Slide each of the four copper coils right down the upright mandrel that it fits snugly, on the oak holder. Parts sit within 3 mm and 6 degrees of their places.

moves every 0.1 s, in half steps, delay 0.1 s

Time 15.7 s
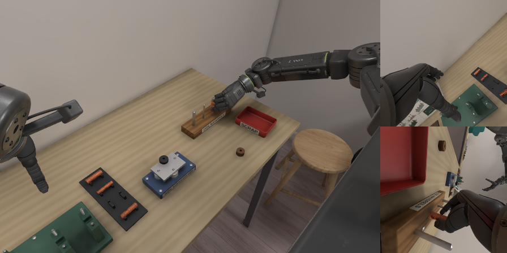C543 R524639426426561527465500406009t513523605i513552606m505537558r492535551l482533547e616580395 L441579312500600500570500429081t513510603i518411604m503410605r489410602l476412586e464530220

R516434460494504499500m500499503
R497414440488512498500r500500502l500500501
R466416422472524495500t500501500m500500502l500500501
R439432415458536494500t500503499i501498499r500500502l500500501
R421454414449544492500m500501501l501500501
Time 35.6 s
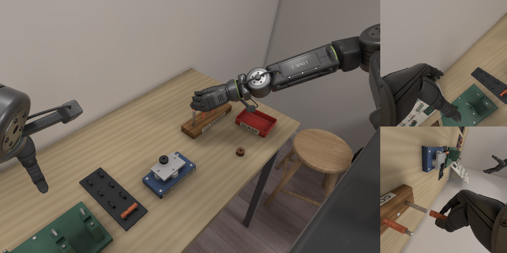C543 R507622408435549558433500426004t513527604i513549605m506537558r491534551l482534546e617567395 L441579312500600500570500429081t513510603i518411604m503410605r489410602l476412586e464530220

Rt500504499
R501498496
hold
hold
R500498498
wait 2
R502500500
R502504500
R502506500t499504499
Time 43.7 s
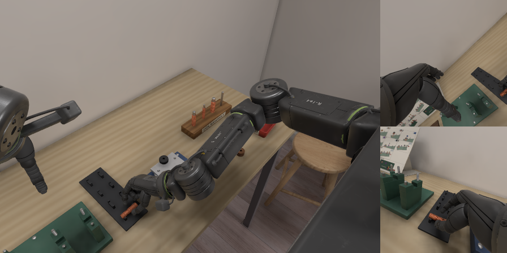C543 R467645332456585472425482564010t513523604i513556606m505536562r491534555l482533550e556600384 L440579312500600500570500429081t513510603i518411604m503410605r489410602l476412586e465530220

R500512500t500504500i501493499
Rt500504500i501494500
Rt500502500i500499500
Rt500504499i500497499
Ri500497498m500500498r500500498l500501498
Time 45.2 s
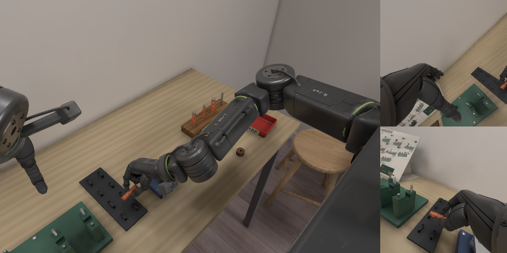C543 R468632339457587476422477558002t513528604i514548605m505537558r492534552l482533547e558592387 L440579312500600500570500429081t513510603i518411604m503410605r489410602l476412586e465530220

R546428613558458505500e597408547
R551444620560458505500e605416536
R554454622560458505500e614428530
R560464623560458503500e614440520
R564470622560456503500e616450512
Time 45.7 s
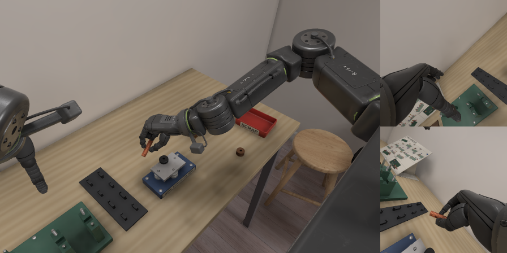C543 R477620363457590501412458519002t513528604i514548605m505537558r492534552l482533547e577573397 L440579312500600500570500429081t513510603i518411604m503410605r489410602l476412586e464530220

R569476621560456503500e609452503
R573480620560456505500e605456496
R578486617560456505500
R582490615560458505500
R587494612560458503500
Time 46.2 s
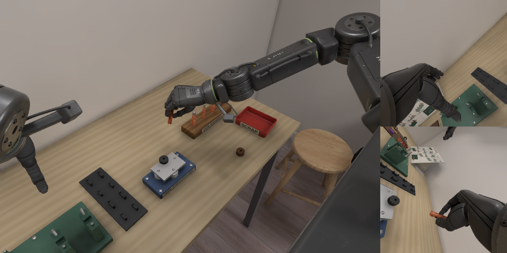C543 R491615389450583524414456472002t513528604i514548605m505537558r492534552l482533547e600563397 L441579312500600500570500429081t513510603i518411604m503410605r489410602l476412586e465530220

R591498611560458503500
R594502607560456503500
R596506606560456503500e572526483
R600508605562456504500e572548483
R604514605562458504500e562560485
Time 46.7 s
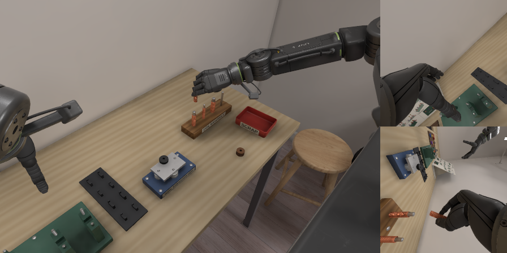C543 R508614410438568539429472436002t513528604i514548605m505537558r492534552l482533547e618562394 L441579312500600500570500429081t513510603i518411604m503410605r489410602l476412586e464530220

R606520606555464502500e552554485
R604526603543472500500e532542490
R587532586529482499500e515526495
R562536561
R536532535506496501500
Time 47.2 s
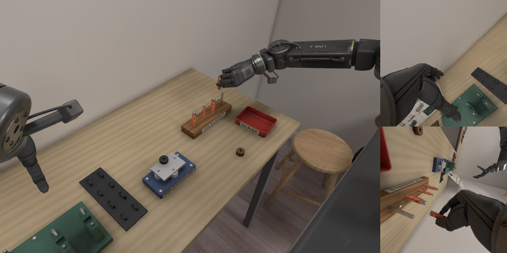C543 R529619432426552544448499414002t513528604i514548605m505537558r492534552l482533547e628572391 L441579312500600500570500429081t513510603i518411604m503410605r489410602l476412586e464530220

R517520517
hold
R502500500
hold
hold
hold
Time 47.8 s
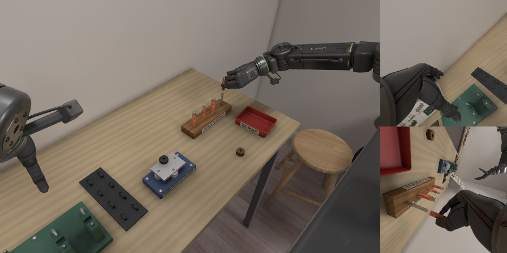C543 R533622436426551543449499414002t513528604i514548605m505537558r492534552l482533547e628574391 L441579312500600500570500429081t513510603i518411604m503410605r489410602l476412586e464530220

hold
R499498496
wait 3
R501502496
R501506496
R501508496t502506498i500496499m500500499r500501499l501501499
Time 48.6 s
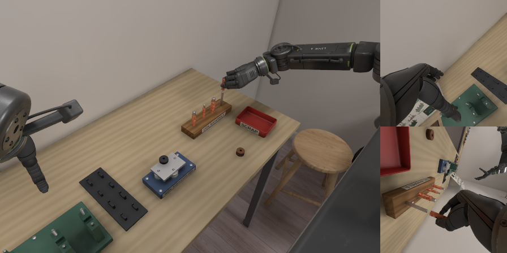C543 R532622435426551543449499414002t513528604i514548605m505537558r492534552l482533547e628574391 L441579312500600500570500429081t513510603i518411604m503410605r489410602l476412586e464530220

R500510498
R502512498
R502514498
R502518498t500504499
R500522498
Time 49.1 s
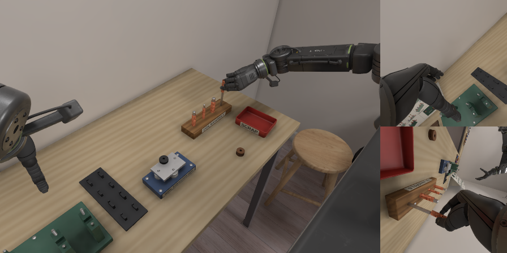C543 R532625435426551544449499414001t514529604i513550606m505537557r492535551l482534546e627574391 L441579312500600500570500429081t513510603i518411604m503410605r489410602l476412586e464530220

R500526498
R500528498
R501532496
R501538496
R500540498
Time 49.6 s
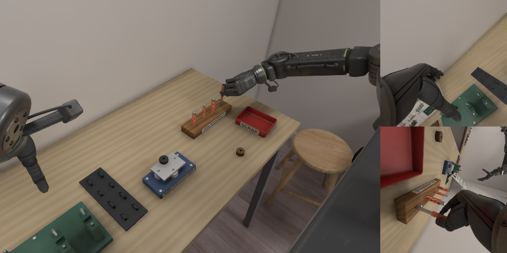C543 R532630435426551543449499414002t514528604i513549605m505537557r492535551l482534546e626576392 L441579312500600500570500429081t513510603i518411604m503410605r489410602l476412586e464530220

R500540498
R500534498
R500528498
R500518498
R500510498
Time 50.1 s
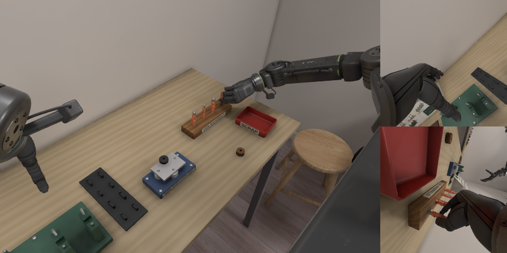C543 R532638435426551543449499414002t514528604i513549605m505537557r492535551l482534546e623579393 L441579312500600500570500429081t513510603i518411604m503410605r489410602l476412586e464530220

R500504498
hold
hold
hold
R503498496t500502499i501497499
Rt500499500i500499500
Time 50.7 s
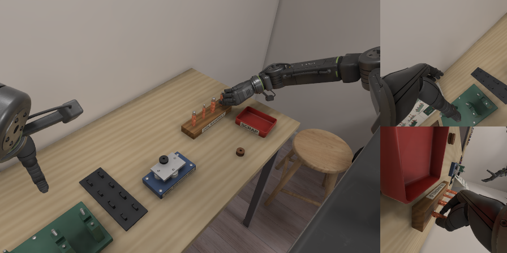C543 R532640435426551543449499414002t514528604i513549605m505537557r492535551l482534546e623580393 L441579312500600500570500429081t513510603i518411604m503410605r489410602l476412586e464530220

R503498496i500501500
R505496497t500499500i499502500
R514488490t500498500i499503500
R526474483t500497500i499503500
R542452473t500492500i500510500m500500502r500500502l500500501
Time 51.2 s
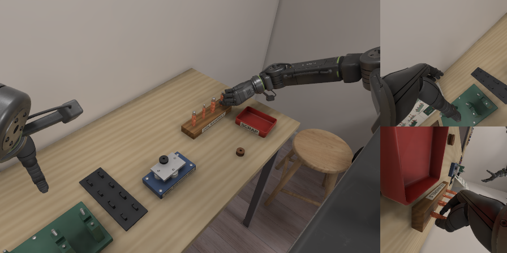C543 R533639435426551544449499414005t513526604i513550605m505537557r492535551l482534546e624580393 L441579312500600500570500429081t513510603i518411604m503410605r489410602l476412586e464530220

R555432468m500499503r500499503
R560420465i500507500l500500502
R558418464m500500502r500499502
R546430470m500500502r500500502
R532446480l500500501
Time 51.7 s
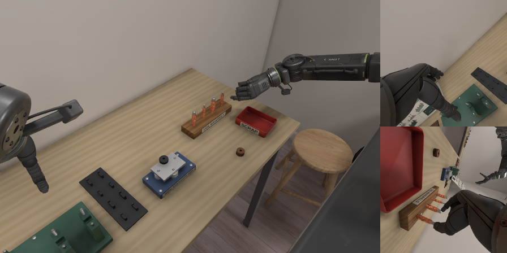C543 R543627429426551544449500414017t513518604i513560605m505536560r492534554l482534548e638577385 L441579312500600500570500429081t513510603i518411604m503410605r489410602l476412586e464530220

R519466487m500501501r500500501
Rm500501501
R503492496l500499501
hold
hold
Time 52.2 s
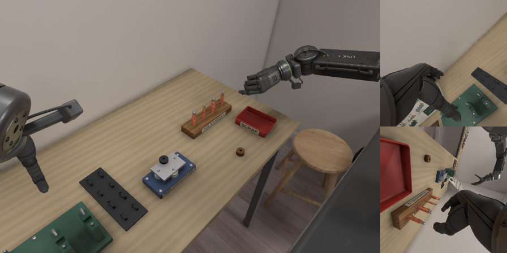C543 R548620426426551544449500414018t513518604i513561606m505537562r492534555l482534549e644577381 L441579312500600500570500429081t513510603i518411604m503410605r489410602l476412586e464530220

Rl500500501
hold
hold
hold
hold
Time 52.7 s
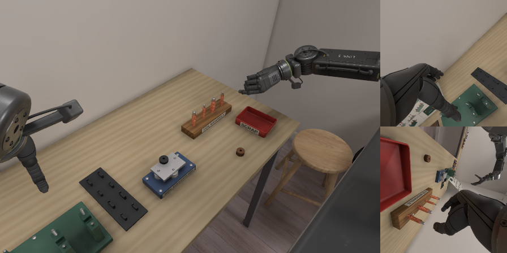C543 R548620426426551543449499414018t513518604i513561606m505537562r492534555l482533550e644577381 L441579312500600500570500429081t513510603i518411604m503410605r489410602l476412586e464530220

hold
hold
hold
hold
hold
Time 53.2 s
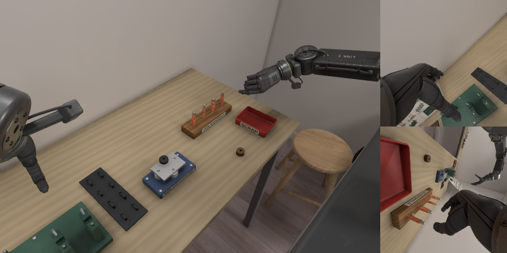C543 R548620426426551543449499414018t513518604i513561606m505537562r492534555l482533550e644577381 L441579312500600500570500429081t513510603i518411604m503410605r489410602l476412586e464530220

done
